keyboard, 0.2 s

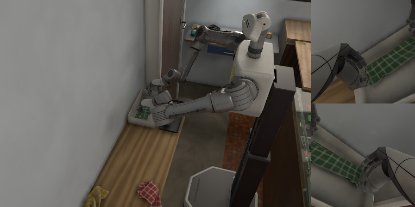R -1 1286 1569, -14 99 4, -95 -14 28, 36, tips 14 25 134, 25 77 136, 7 77 136, -12 77 131. L -56 1285 1381, -11 99 11, 95 14 -28, 36, tips 14 -25 134, 24 -77 135, 7 -77 135, -12 -77 131. Base. Camera 1371, 1 66 75, 100 -1 0

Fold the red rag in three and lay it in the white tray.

R> d3 r9 s6 L> d2 r10 s9 z8 thumb -1 3 0 index 0 -3 -1 middle 0 -4 0 ring 0 -3 0
